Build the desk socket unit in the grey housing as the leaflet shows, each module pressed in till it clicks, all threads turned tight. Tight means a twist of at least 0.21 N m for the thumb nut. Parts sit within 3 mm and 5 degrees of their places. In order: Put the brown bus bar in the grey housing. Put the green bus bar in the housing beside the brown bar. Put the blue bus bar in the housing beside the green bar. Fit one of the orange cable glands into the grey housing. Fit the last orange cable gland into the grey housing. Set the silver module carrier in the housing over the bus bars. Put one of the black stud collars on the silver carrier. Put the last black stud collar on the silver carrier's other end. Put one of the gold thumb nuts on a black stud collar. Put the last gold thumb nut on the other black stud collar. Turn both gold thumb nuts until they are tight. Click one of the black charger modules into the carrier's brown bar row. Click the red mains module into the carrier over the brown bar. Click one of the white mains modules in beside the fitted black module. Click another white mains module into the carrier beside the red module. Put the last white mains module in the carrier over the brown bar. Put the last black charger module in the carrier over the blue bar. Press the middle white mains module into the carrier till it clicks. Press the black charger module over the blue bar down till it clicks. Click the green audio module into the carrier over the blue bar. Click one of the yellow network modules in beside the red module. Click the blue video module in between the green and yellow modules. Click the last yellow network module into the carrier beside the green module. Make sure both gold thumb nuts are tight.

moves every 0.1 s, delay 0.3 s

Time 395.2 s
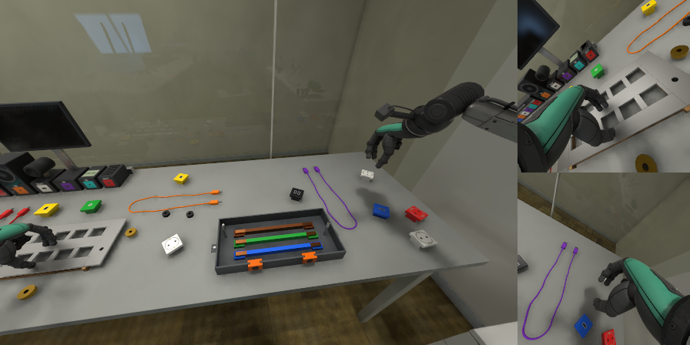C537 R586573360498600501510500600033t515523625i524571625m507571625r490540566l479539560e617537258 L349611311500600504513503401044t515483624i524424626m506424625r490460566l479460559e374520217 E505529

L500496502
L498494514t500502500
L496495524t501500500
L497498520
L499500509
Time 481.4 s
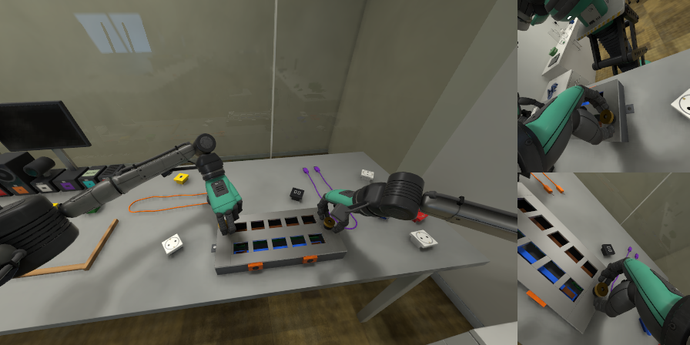C537 R548602326500600498461502592033t515523624i524571626m506571625r490541561l478540555e621546249 L473602326500600500447500585033t516477624i523429625m506429625r490460565l478460557e408558290 E505529

R500500501500452501500r500500502 L500500499500488500500l501500501
R499500501500449501500r500500502e485506527 L500500500500488500500
R499500501500447501500r500500502 L500500500500487500500e492504492
R499499500500445500500 L500499500500487500500l500501501
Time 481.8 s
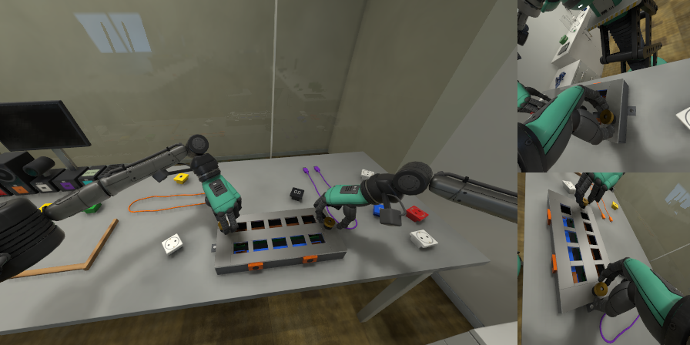C537 R549602326500600499413501550033t515523624i524571626m506571625r490541563l479539559e621544249 L473602326500600501434500575033t516477624i523429625m506429625r490460566l478460558e404557288 E505529

R499500500500444500500 L499500499500487499500
R499499500500447500500t500504500i500495500m500497500e467502538 L499499500500487499500t499496500i500504500m500504500
R499499500500457500500t500505500i500494500m500496500 L499500500499489500500t499495500i500505500m500505500
R500499500500470499500t500505500m501496500 L500499499500496500500i500505500m500505500
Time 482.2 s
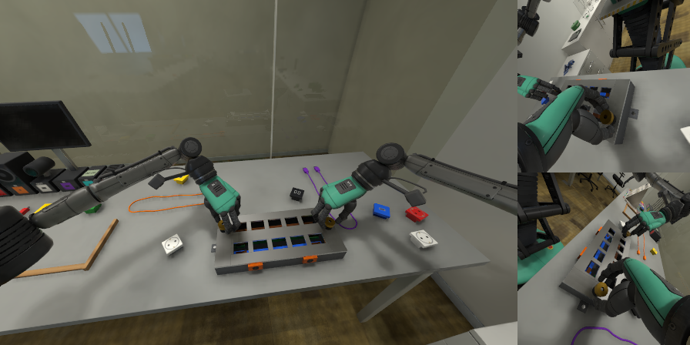C537 R548602326499600499402499478033t515523624i524571626m506571625r490541565l479539559e614548261 L473602326500600501421500562033t516477624i523429625m506429625r490460566l478460559e401558284 E505529

R501500500500484499500t500503499m500499500 L501500499500509500500t500499500i500501500m500501500
Rt502527490i498486495m500489495r500500499l500500499 L501500500500524500500t502481494i499509497m499508497r500500498l501500499
Rt506545477i496476490m499480490r500500497l500500497 L501500500500540500500t505462483i498519493m499517492r500500497l501500497
Rt504533486i497483494m499486494r500500498l500500498 L501500500501547500500t503472490i498514496m500512495r500500498l500500498
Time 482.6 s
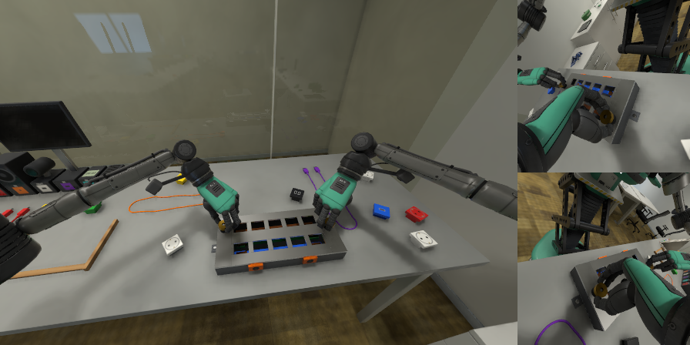C537 R548602326499600499428499431025t515526625i524566626m506567625r490541566l479539559e603549273 L473602326501600500416500554025t515474625i524433626m506434625r490460566l478461559e398558282 E505529

Rt502506499i499497500m500498500r500500501l500500501 L501499500501541501500t500496500i500502500m501501500r500500501l500500501
Rt501496501i500502500m500503501 L500499499500530501500t499505501i500498500m500496501r500500502e519491515
Rt501495501i500502500m501503501 L499499499500516501500t499505501i500498500m500496501r500500502l500500502
Rt501496500i500503500m500504500 L499500500500502500500t499505500i500497500m500496500
